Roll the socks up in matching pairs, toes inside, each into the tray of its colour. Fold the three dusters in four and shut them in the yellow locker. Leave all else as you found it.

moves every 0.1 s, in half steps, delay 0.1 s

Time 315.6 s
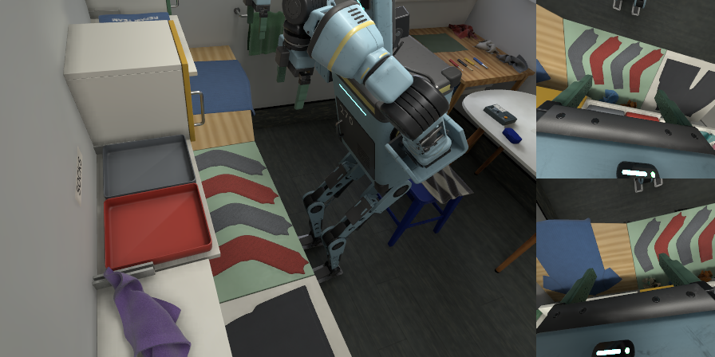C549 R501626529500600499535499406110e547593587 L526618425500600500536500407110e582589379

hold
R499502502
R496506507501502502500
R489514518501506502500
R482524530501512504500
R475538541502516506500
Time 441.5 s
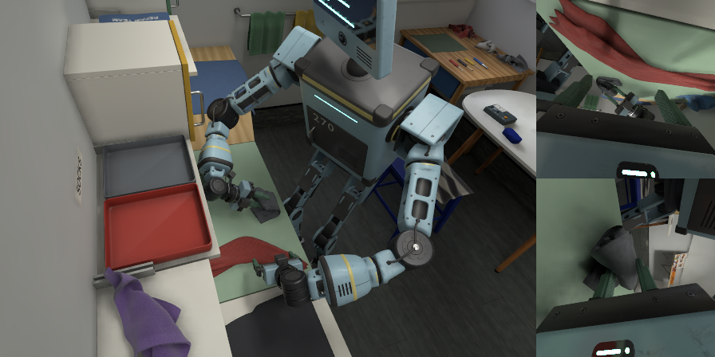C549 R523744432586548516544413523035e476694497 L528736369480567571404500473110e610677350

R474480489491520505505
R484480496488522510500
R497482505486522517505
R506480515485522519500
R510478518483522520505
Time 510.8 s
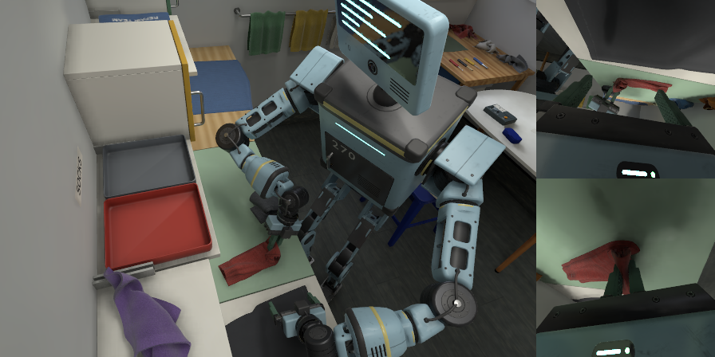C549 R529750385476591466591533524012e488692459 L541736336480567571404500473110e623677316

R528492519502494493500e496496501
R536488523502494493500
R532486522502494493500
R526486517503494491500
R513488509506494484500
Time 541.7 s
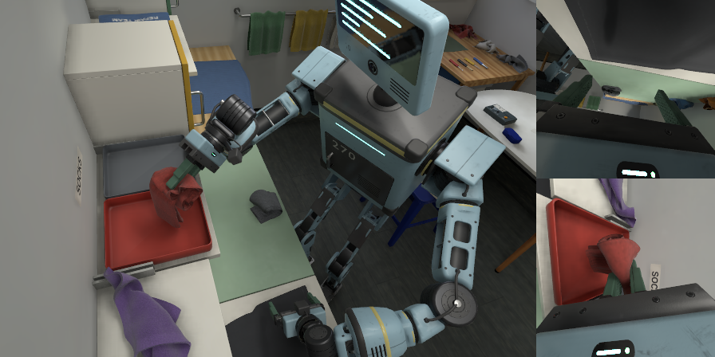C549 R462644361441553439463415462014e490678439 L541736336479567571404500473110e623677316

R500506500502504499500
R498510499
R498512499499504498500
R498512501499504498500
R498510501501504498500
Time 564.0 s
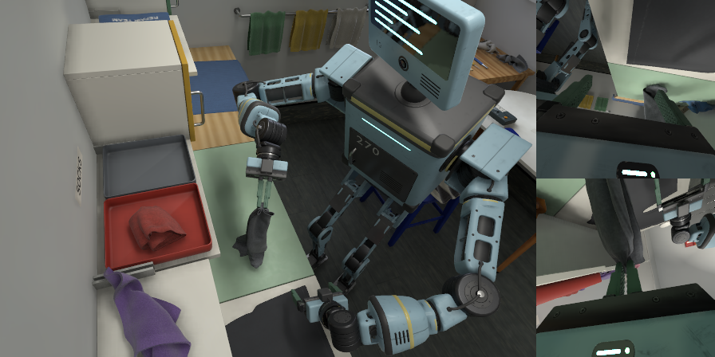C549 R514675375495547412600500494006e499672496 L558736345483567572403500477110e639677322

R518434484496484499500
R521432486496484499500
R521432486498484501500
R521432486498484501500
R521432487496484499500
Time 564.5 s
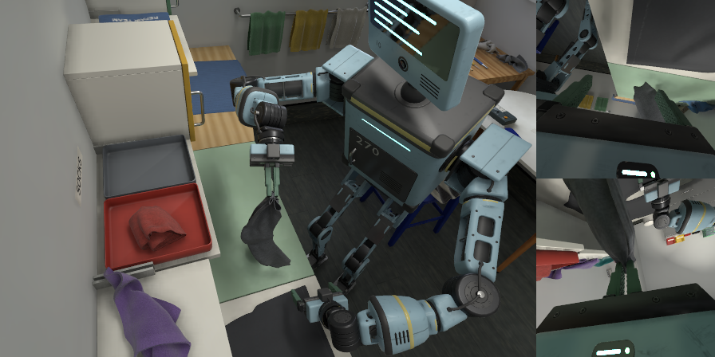C549 R520656371508544411600500509006e496663490 L558736345483567572403500477110e639677322

R521430487496484499500
R521428487496484501500
R524430489498484501500e499462469
R522434491498484499500e500464473
R513460494
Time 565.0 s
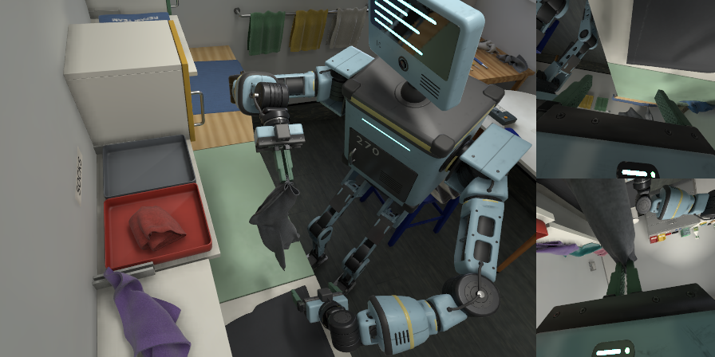C549 R526637367522541412597500524006e495654481 L558736345483567572403500477110e639677322

hold
R500498500
hold
hold
hold
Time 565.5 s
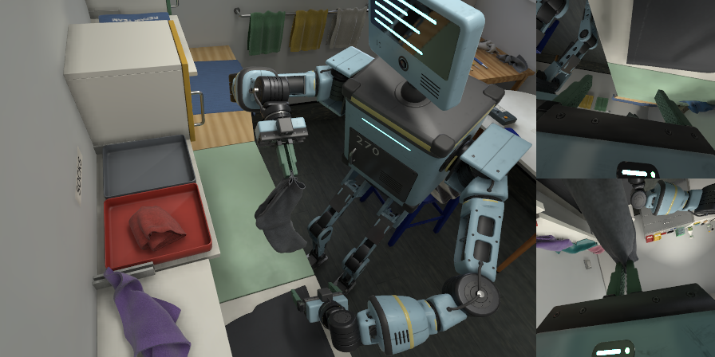C549 R527633367524541412596500527006e496651479 L558736345483567572403500477110e639677322

hold
hold
hold
hold
hold
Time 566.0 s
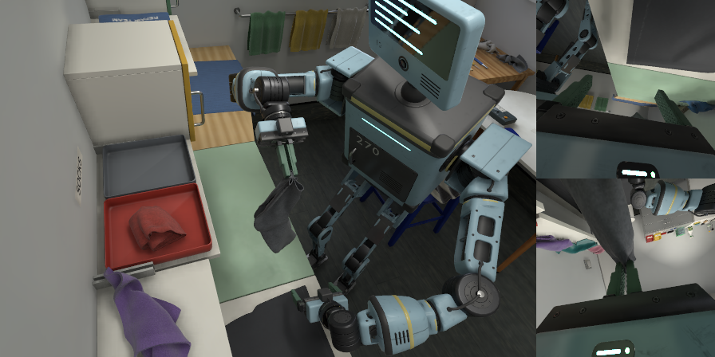C549 R527633367524541412596500526006e496651479 L558736345483567572403500477110e639677322

hold
hold
hold
hold
hold
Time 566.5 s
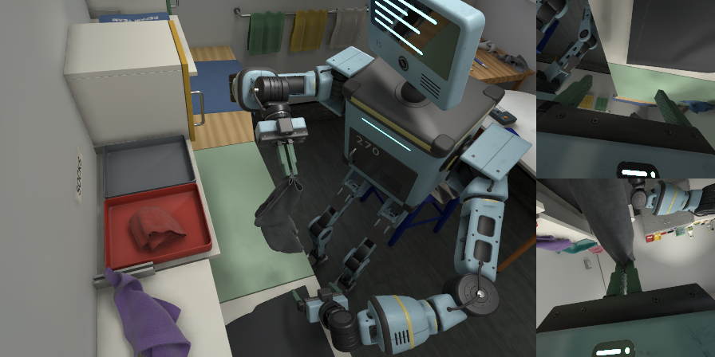C549 R527633367524541412596500526006e496651479 L558736345483567572403500477110e639677322

hold
hold
hold
hold
hold
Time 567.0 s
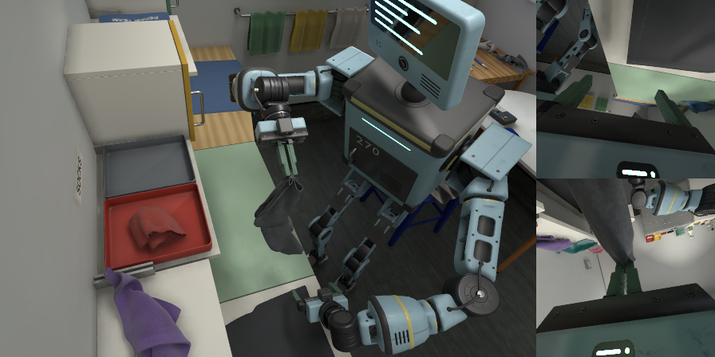C549 R527633367524541412596500526006e496651479 L558736345483567572403500477110e639677322

hold
hold
hold
hold
hold
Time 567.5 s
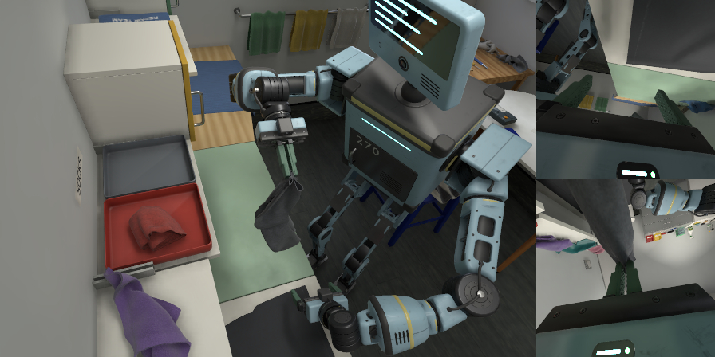C549 R527633367524541412596500526006e496651479 L558736345483567572403500477110e639677322

hold
hold
hold
hold
hold
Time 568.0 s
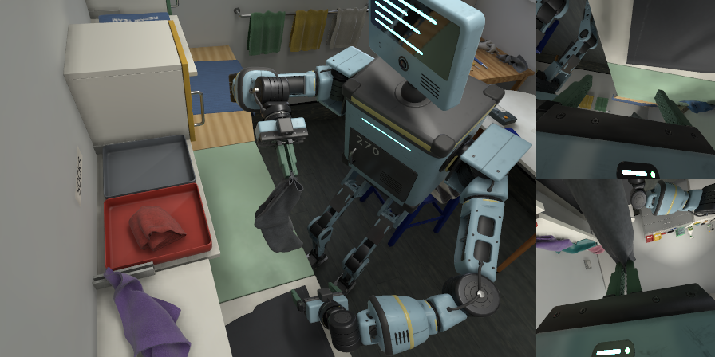C549 R527633367524541412596500526006e496651479 L558736345483567572403500477110e639677322

hold
hold
hold
hold
hold
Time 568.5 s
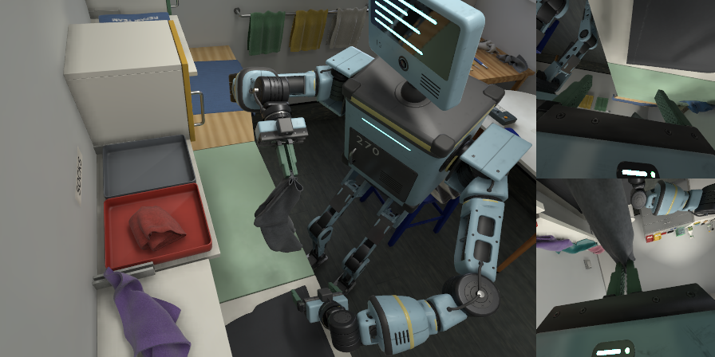C549 R527633367524541412596500526006e496651479 L558736345483567572403500477110e639677322

hold
R498522499501498502500
R493542498502496501500
R493552498504496501500
R493550498505498503500
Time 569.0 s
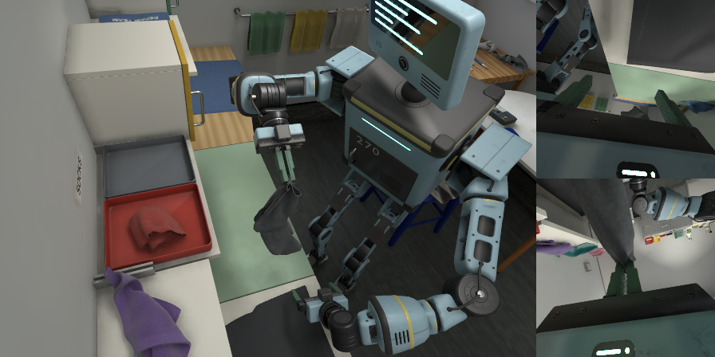C549 R526639367526542413596500528006e496654480 L558736345483567572403500477110e639677322

R493548498505498503500
R493548498504498501500
R493550498504498501500
R494546500
R496528499502498501500
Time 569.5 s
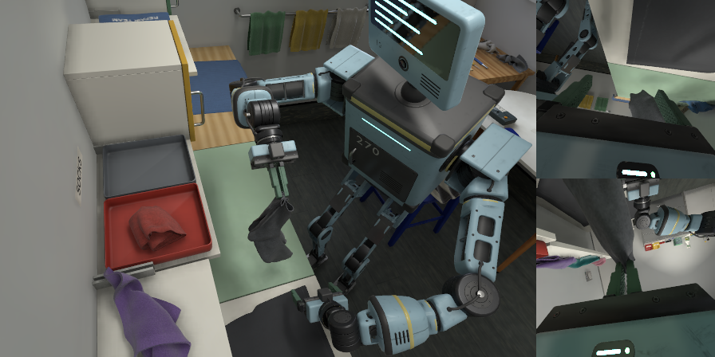C549 R525653366526546415595500530006e496660482 L558736345483567572403500477110e639677322

R498508501
R500500500
hold
hold
hold
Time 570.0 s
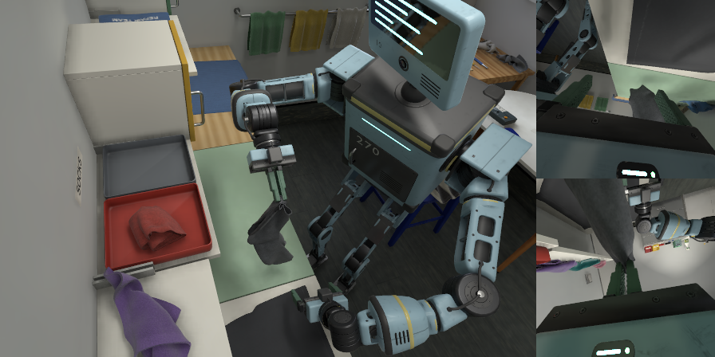C549 R524655366527547416595500531006e497662482 L558736345483567572403500477110e639677322

hold
R494514514502500499500
R488528531504500501500
R487536539504500501500
R487536539504500501500e499506546
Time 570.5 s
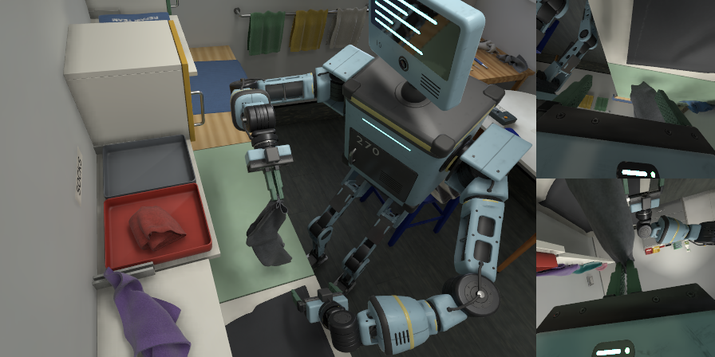C549 R523659370526549417595500530006e496663486 L558736345483567572403500477110e639677322

R487540539504500501500e502504548
R485542542505500503500
R486546546507498502500
R485548548507498502500
R485548548507500502500
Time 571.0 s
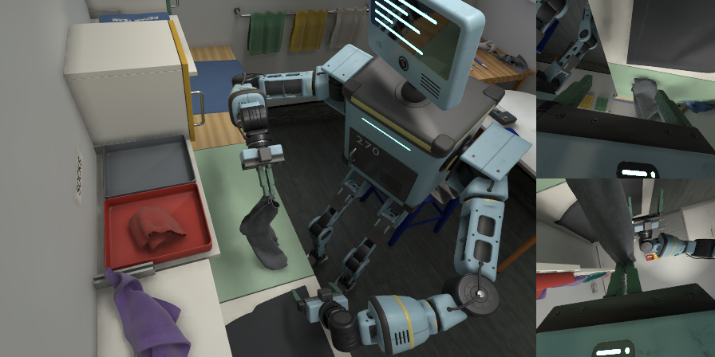C549 R519671382526553419595500531006e497665499 L558736345483567572403500477110e639677322

R483552549507500502500
R486552550507498502500
R484552551507498502500
R484554551507500502500
R484554553507500502500
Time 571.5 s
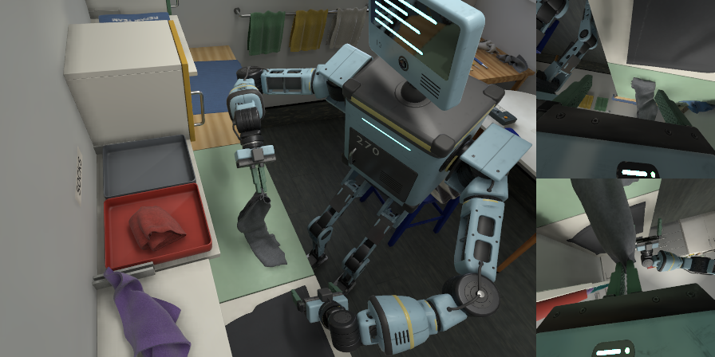C549 R514686396525558423595500531006e501667514 L558736345483567572403500477110e639677322

R482554553507498502500
R482554553507498502500
R482554551507500502500
R482552551507500502500
R480552552507500502500
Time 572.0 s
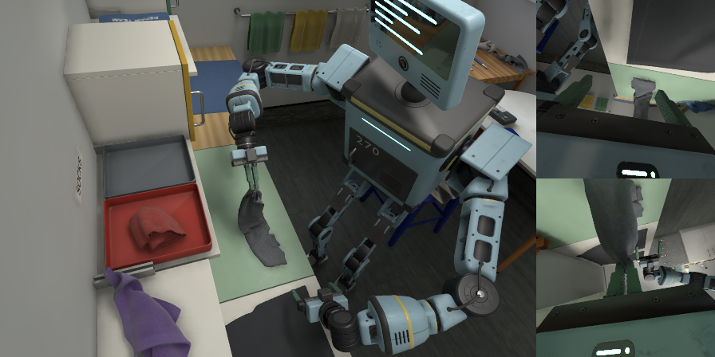C549 R509701410524564427595500532006e506666527 L558736345483567572403500477110e639677322

R480552552507500502500
R480552554507500502500
R479554556507500502500
R479554556509500502500
R479552556509500502500
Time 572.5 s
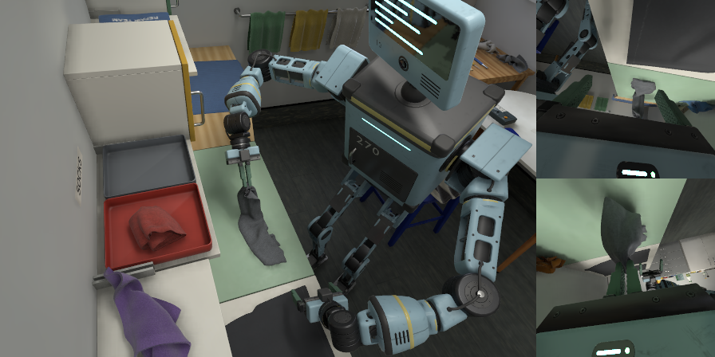C549 R503716426523569431595500531006e510663537 L558736345483567572403500477110e639677322

R479552554507500502500
R479552554507500504500
R480550554507500504500
R482548551507500502500
R483546547509500502500
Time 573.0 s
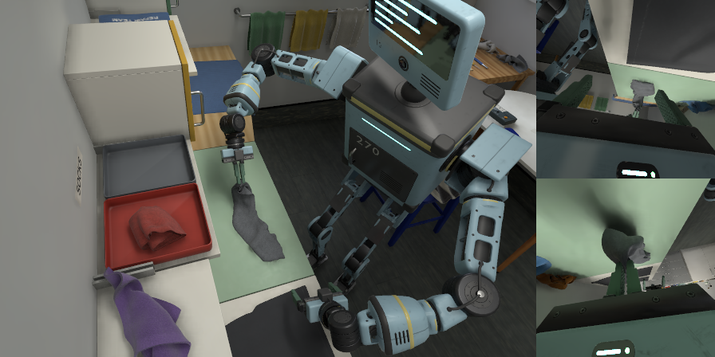C549 R498730441521574436595500531006e514660542 L558736345483567572403500477110e639677322

R484542544509500502500
R485538540507500502500
R484536538507500502500
R487534535507498502500
R487530535505500503500
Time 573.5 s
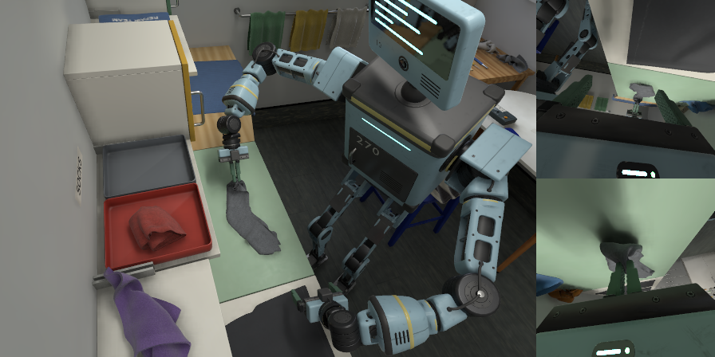C549 R493741452520578441595500531006e515660544 L558736345483567572403500477110e639677322

R489528533505500503500
R490526528507500502500
R494516514
hold
hold
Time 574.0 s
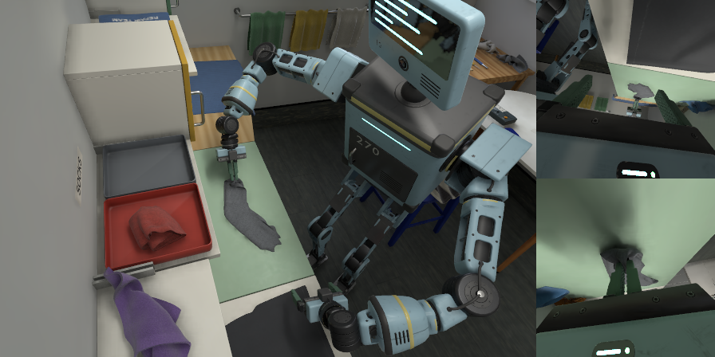C549 R491747459519581444595500531006e516660545 L558736345483567572403500477110e639677322

R498490507486502496500
R492480517472506491500
R489478520467510493500
R490482515469508493500
R492488509477506494500
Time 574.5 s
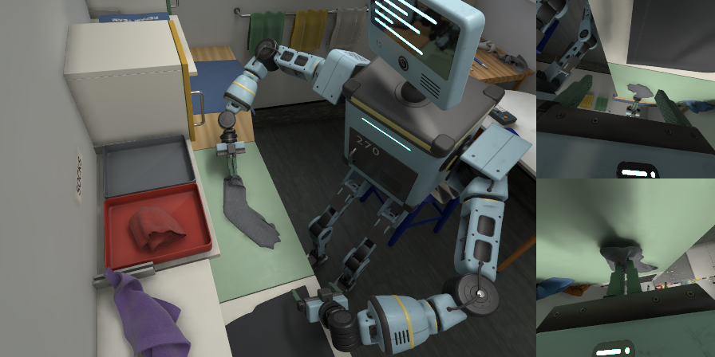C549 R490743462519568429596500526006e518657547 L558736345483567572403500477110e639677322

R497492503487504498500
R499496502491502498500
R498496501491502498500
R501496496491500497500
R500496494491500497500e507518504
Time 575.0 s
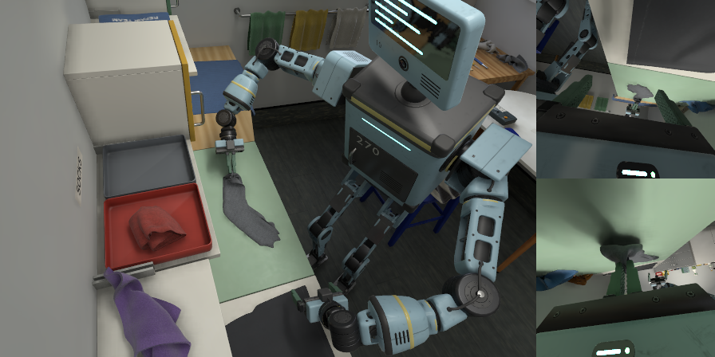C549 R489741463519558421597501523006e518657548 L558736345483567572403500477110e639677322

R498496499491502498500e513524509
R498500509493502498504
R497498509494502500500e511512507
R495498506496500499510e507512504
R500502506498500499500e505510503
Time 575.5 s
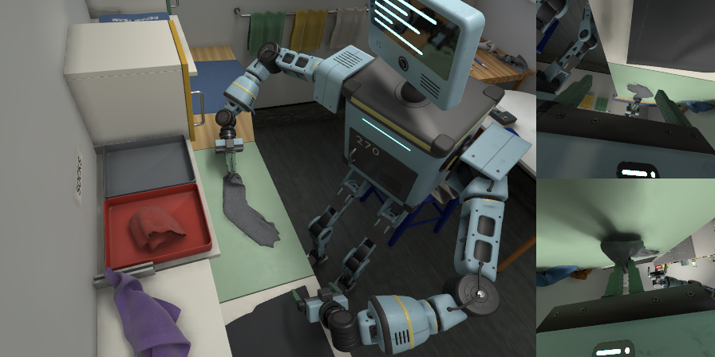C549 R488741464518552417598501522017e521661550 L558735345483567572403500477110e639677322

R497502505498500499510e505508503
R498502507498500499500e505508503
R493498512500500500510e503496503
R490494524505502503500e497474503
R490492524507504502500e500474506
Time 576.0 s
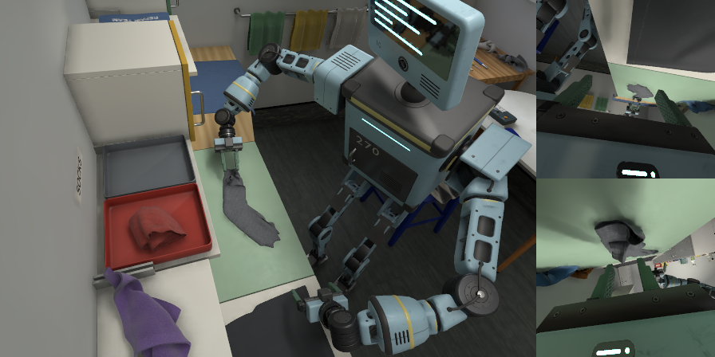C549 R487741467519551416598500522040e522662550 L558736345483567572403500477110e639677322

R497496511504502501500e506498507
Re515518510
Re520528511
Re522534510
R499498498e524536510
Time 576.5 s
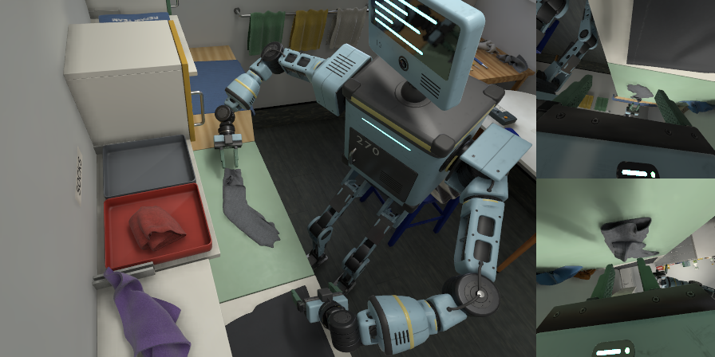C549 R486740470517554417598500520040e524662553 L558736345483567572403500477110e639677322

Re525540507
Re527540507
Re528546502
Re529550500
Re529548498
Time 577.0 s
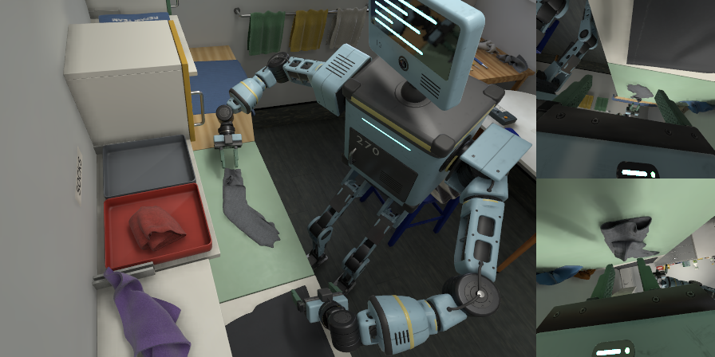C549 R486740470517554417598500520040e532673555 L558736345483567572403500477110e639677322

R499500498e527550494
R498498499e528550490
Re529552485
Re528550483
R500500500e527552479
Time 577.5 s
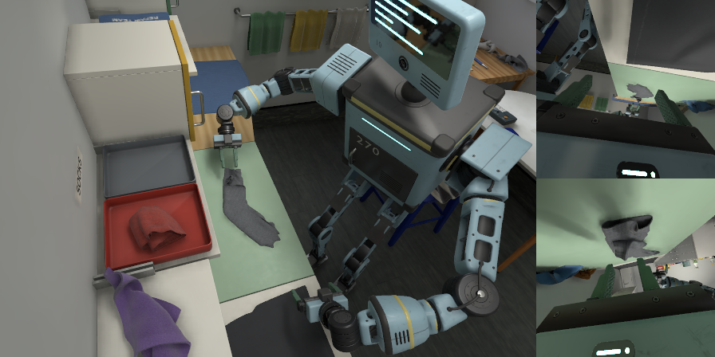C549 R486740470517554417598500520040e540687553 L558736345483567572403500477110e639677322

Re526552476
R498494507502500501510e520534484
R493484519507502502500
R492478517513506502500
R501476502521512502500
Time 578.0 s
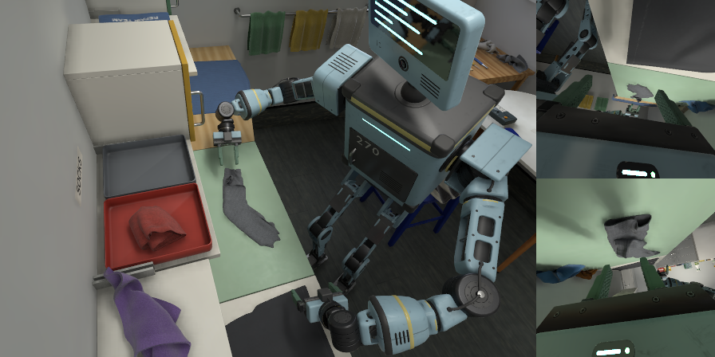C549 R485738472515557419598500518050e545696549 L558736345483567572403500477110e639677322

R509470483526516503500
R518464470528516502500
R522462460527516500500
R526464453527518500500
R527472450529518500500
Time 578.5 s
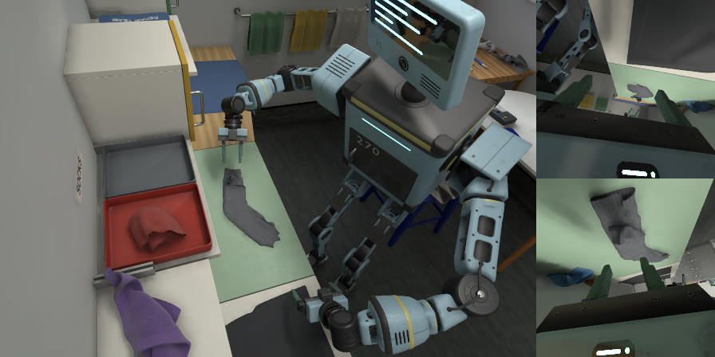C549 R488728465503576435600499504050e542685555 L558736345483567572403500477110e639677322

R527480450529516500500
R525490451525516499500e434454474
R524500453518518497500e446480466
R524504453512518497500e465522458
R524506449512516497500e476556447
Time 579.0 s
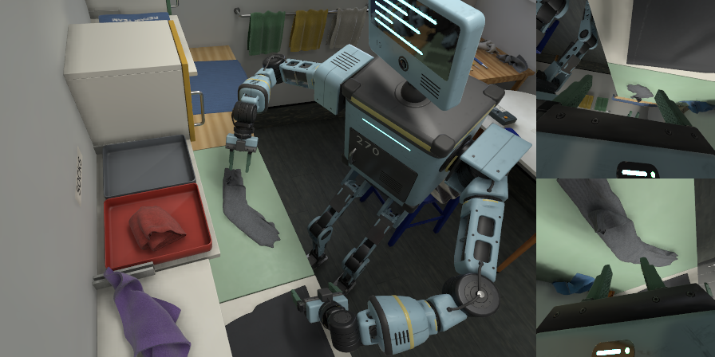C549 R495725451494589454599500488050e526673550 L558736345483567572403500477110e639677322

R527506442511514495500e478572432
R528506431511516495500
R532510424513518496500
R534508417513516496500
R536512416513516496500
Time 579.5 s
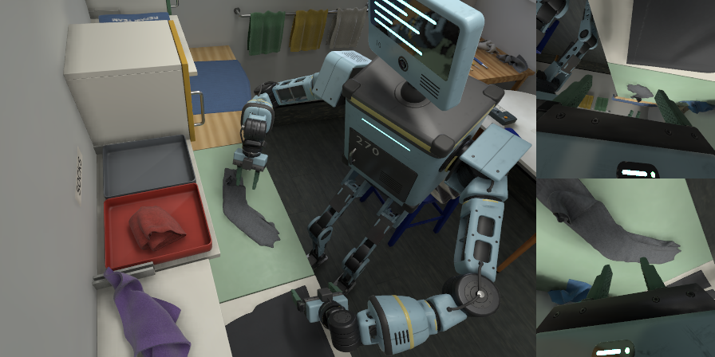C549 R503727435492593464597498474050e519692529 L558736345483567572403500477110e639677322

R534514419513518496500
R533514421513518496500
R533514428513518496500
R532514432513518494500e503514405
R531514443511518495500e492494423
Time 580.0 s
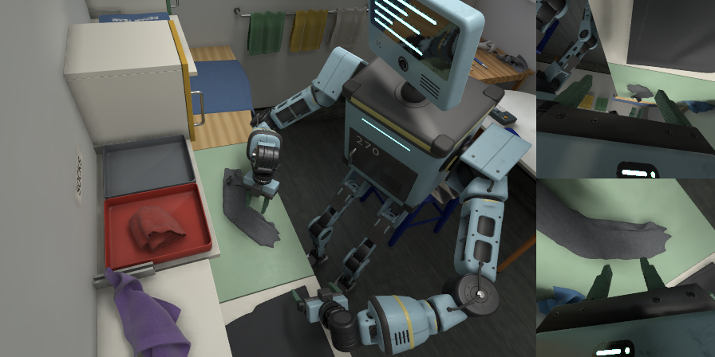C549 R514731411492598480590499457050e518704497 L558736345483567572403500477110e639677322

R528516452512516497500e485480436
R526518461513516494500e487480443
R528518467510516493500e492484452
R532520474508516491500e497488461
R532522480508514491500e499490467
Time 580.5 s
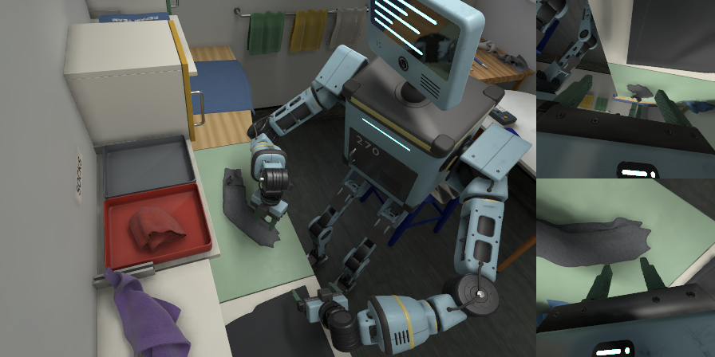C549 R522735399494600492582500443050e516701479 L558736345483567572403500477110e639677322

R533524484510514493500e500492471
R532526488510514493500e500492473
R523516493505510494500e500494485
R508506498501504498500
hold
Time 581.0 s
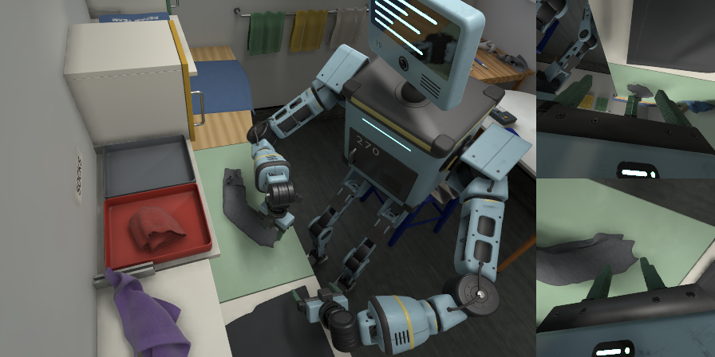C549 R529741396500600500575500434050e516698472 L558736345483567572403500477110e639677322

R500500500
R500500500500500500504
R500510508502500501500
R499524519504500505504
R500530521504500507500
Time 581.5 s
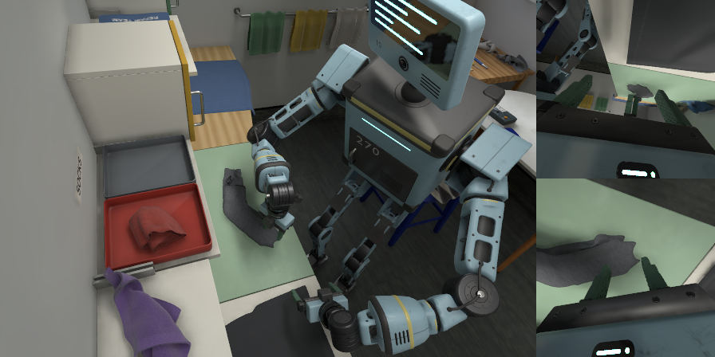C549 R529742397499600501575502434058e516699472 L558736345483567572403500477110e639677322

R499526517506502507500
R497524511
R500522506
R499520502
R496516501
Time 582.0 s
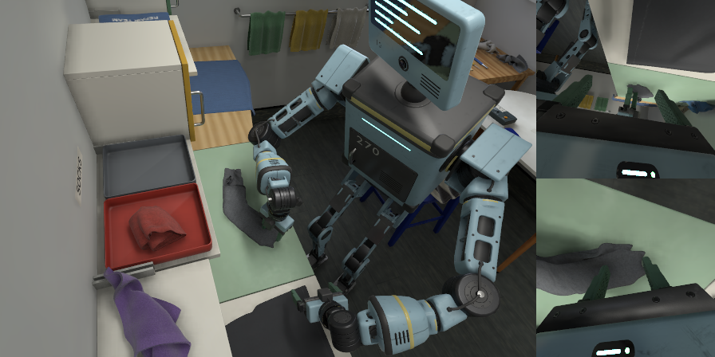C549 R529749400495600504575506434058e517701474 L558736345483567572403500477110e639677322

R498510501
hold
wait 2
R500502500
R500504500
R500506500
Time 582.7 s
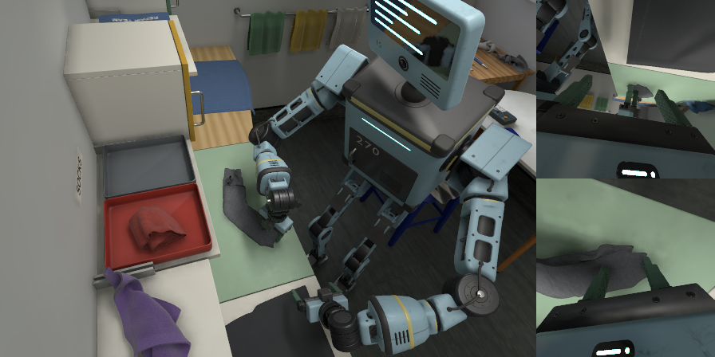C549 R528751401495600504575506434058e518701475 L558736345483567572403500477110e639677322

R500506500
R500506500
R500506500
R500506500
R498508501500500500490
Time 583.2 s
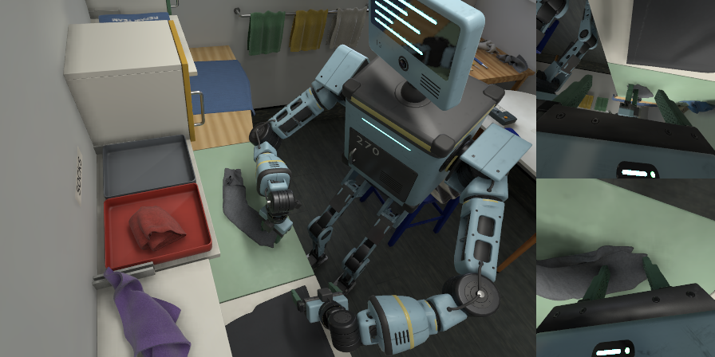C549 R528753401495600504575506434058e518702475 L558736345483567572403500477110e639677322

hold
hold
R499506502
R499506502501500502490
R499506502501500502490
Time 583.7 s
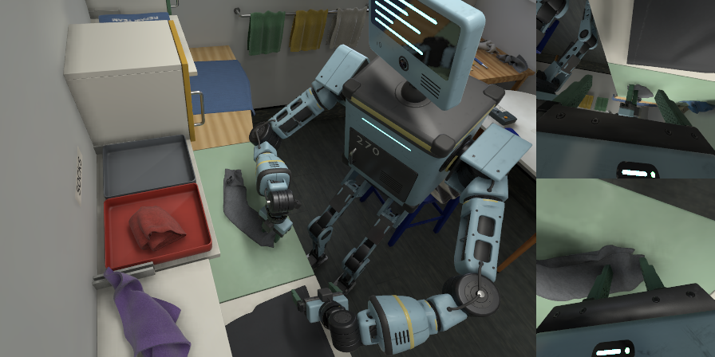C549 R528753400495600504575506434041e518702475 L558736345483567572403500477110e639677322

hold
hold
R501506502502500499490
R501506502502500499490
R501506502500500500490
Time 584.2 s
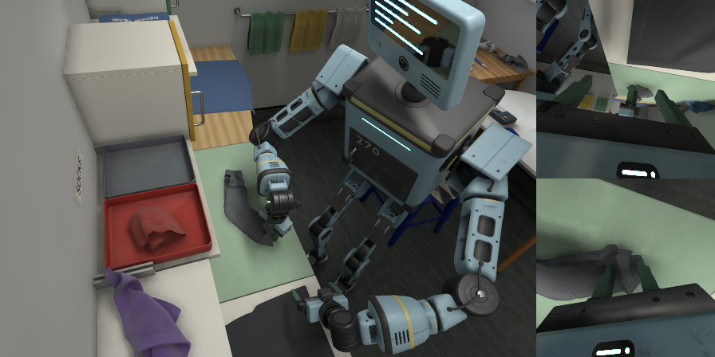C549 R528753401495600504575506434031e518702475 L558736345483567572403500477110e639677322

hold
R500506500500500500490
R500506500502500499490
R500506500502500499491
R501506502500500500491
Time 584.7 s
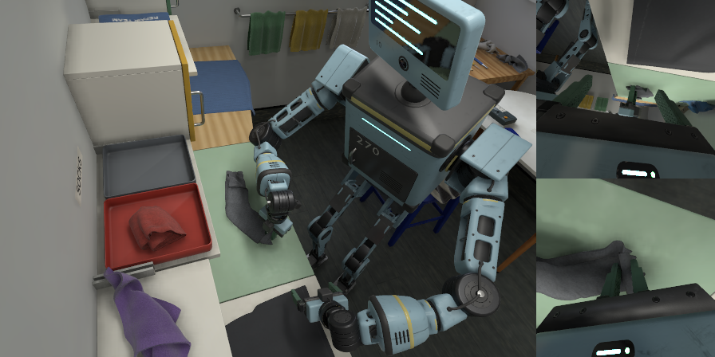C549 R528753401495600505575507434019e518702475 L558736345483567572403500477110e639677322

R502506501500500500495
R502506501499500498495
hold
R500508500
R500506500500500500500
hold
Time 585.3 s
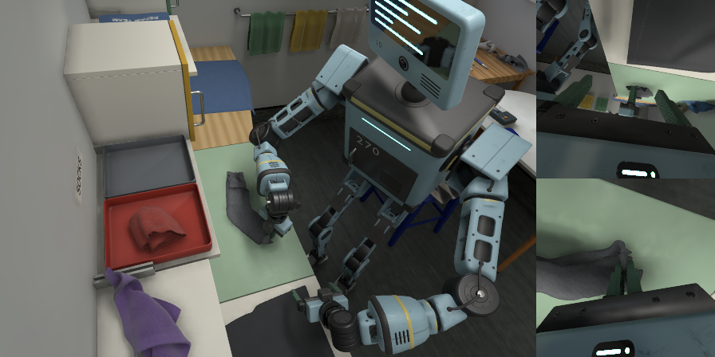C549 R528753401495600504575507434007e518702475 L558736345483567572403500477110e639677322

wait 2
R500492500493500492500
R502482499487500483500
R501478502482500482500
R499478502482500482500
R497482503484500482500
